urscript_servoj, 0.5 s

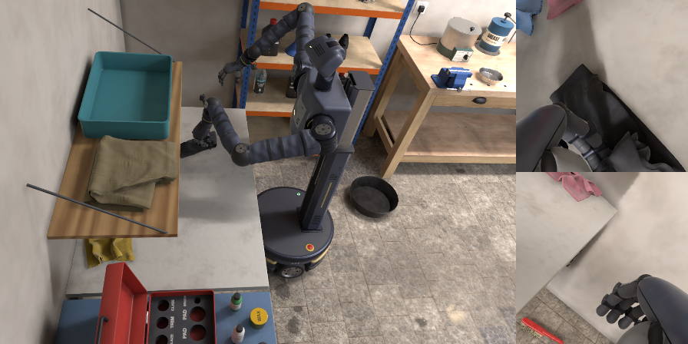R joints 14 120 -48 127 52 -10 55, 394 -441 895, 9 1 -100, 99 10 9, 55, tips 15 12 124, 21 82 125, 4 82 125, -13 82 122, -27 84 109. L joints 74 5 -82 80 59 -95 94, 524 -60 835, -35 -15 -92, -85 -35 38, 3, tips 16 -39 123, 21 -57 125, 4 -57 125, -13 -53 122, -28 -55 109. Torso joints 630. Base. Camera 598 1382 2204, -17 -66 -73, -99 10 13
servoj([0.2426, 2.1027, -0.8378, 2.2143, 0.9088, -0.1740, 0.9549]) # right
rq_move(109) # right
set_thumb([0.015, 0.012, 0.124]) # right
set_index([0.021, 0.082, 0.125]) # right
set_middle([0.004, 0.082, 0.125]) # right
set_ring([-0.013, 0.082, 0.122]) # right
set_little([-0.027, 0.084, 0.109]) # right
servoj([1.2899, 0.0947, -1.4245, 1.3951, 1.0234, -1.6545, 1.6468]) # left
rq_move(247) # left
set_thumb([0.016, -0.039, 0.123]) # left
set_index([0.021, -0.057, 0.125]) # left
set_middle([0.004, -0.057, 0.125]) # left
set_ring([-0.013, -0.053, 0.122]) # left
set_little([-0.028, -0.055, 0.109]) # left
set_torso([0.630])
set_base([0.000, 0.000, 0.0000])

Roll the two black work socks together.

set_index([0.021, 0.082, 0.126]) # right
servoj([1.2886, 0.0927, -1.4243, 1.4029, 1.0217, -1.6604, 1.6542]) # left
rq_move(220) # left
set_thumb([0.016, -0.029, 0.124]) # left
set_index([0.021, -0.066, 0.126]) # left
set_middle([0.004, -0.067, 0.125]) # left
set_ring([-0.012, -0.063, 0.122]) # left
set_little([-0.029, -0.067, 0.110]) # left
